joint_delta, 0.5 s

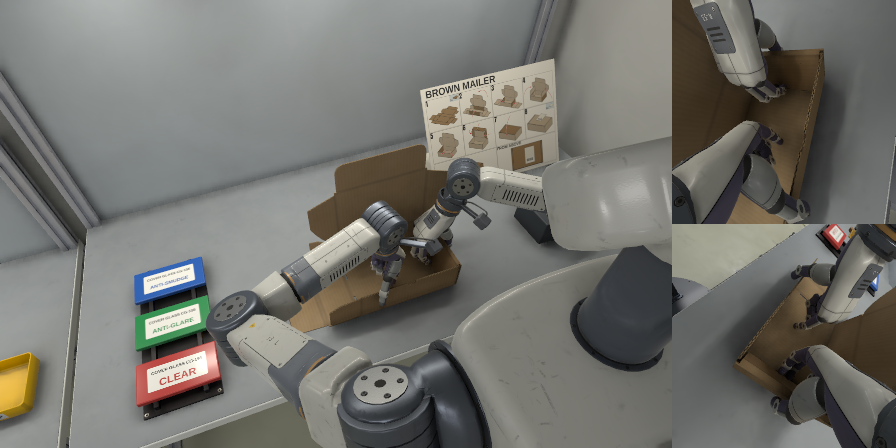R joints 55 34 -66 97 73 -80 -35, 494 -110 34, 0 -31 -95, 0 95 -31, 34, tips 15 29 125, 24 78 125, 6 79 125, -10 41 65, -22 39 60. L joints 59 28 -76 106 58 -87 32, 438 50 39, -33 30 -89, -67 59 45, 63, tips 18 8 123, 16 -97 126, 6 -43 75, -10 -40 66, -21 -38 60. Torso joints 671. Base. Camera -62 303 868, 65 -18 -74, -33 -94 -5

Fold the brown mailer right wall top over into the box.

R499500500495501501497466t505540480i498477495m499479493r500500497l501500497 L497494491481508489494498t499500500i500503501m500500500r500500500l501500500 T499 B500500500
